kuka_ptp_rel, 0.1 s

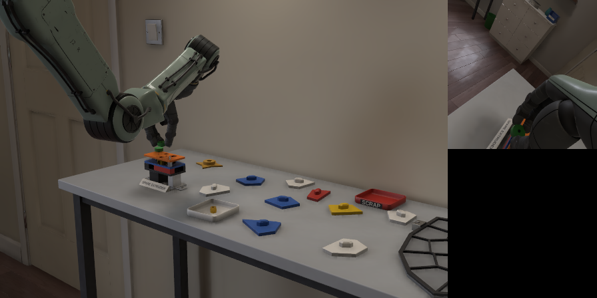R joints -12 31 83 39 -108 -74, 599 234 142, 1 0 -100, -17 99 0, 16, tips 18 38 149, 31 73 151, 8 71 150, -14 52 67. Torso joints 680. Camera -400 -961 499, 70 68 -24, 69 -72 -1

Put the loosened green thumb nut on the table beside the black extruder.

PTP_REL {A1 -0.65, A2 -3.11, A3 4.51, A4 -0.84, A5 1.13, A6 3.78}
GRIP(0.7)
